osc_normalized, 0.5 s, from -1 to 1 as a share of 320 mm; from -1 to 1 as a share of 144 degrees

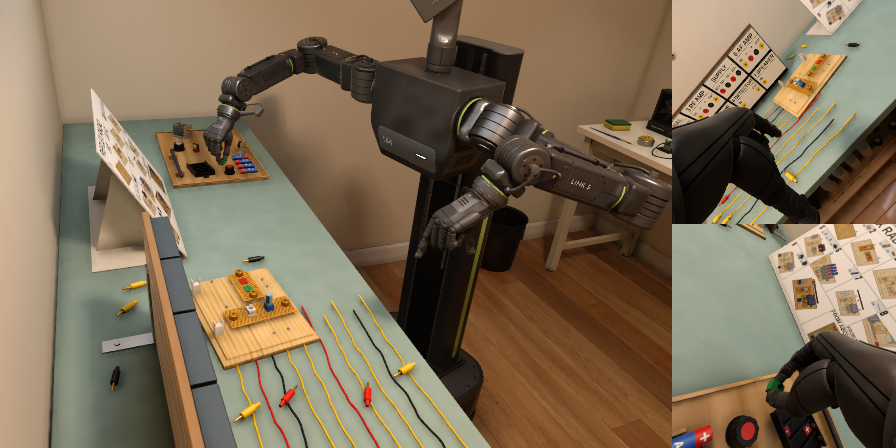R 393 -431 64, -1 -1 -100, 91 42 -2, 3, tips 14 28 104, 15 49 105, 6 37 53, -9 36 47, -18 35 43. L 378 360 182, 0 0 -100, -91 42 0, 60, tips 13 11 103, 13 -88 104, 5 -36 62, -9 -33 56, -18 -33 51. Base. Camera 1073 869 679, -57 -66 -48, -78 62 8

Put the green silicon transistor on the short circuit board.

[0.176, 0.411, 0.006, 0.000, -0.001, -0.073, 1.00, 0.000, 0.000, 0.000, 0.000, 0.000, 0.000, 0.000, 0.000, 0.000, 0.000, 0.000, 0.000, 0.000, 0.000, 0.000, 0.001, 0.001, -0.001, 0.000, 0.000, 0.000, -0.50, 0.000, 0.000, 0.000, 0.000, 0.000, 0.000, 0.000, 0.000, 0.000, 0.000, 0.000, 0.000, 0.000, 0.000, 0.000, 0.000, 0.000, 0.000]
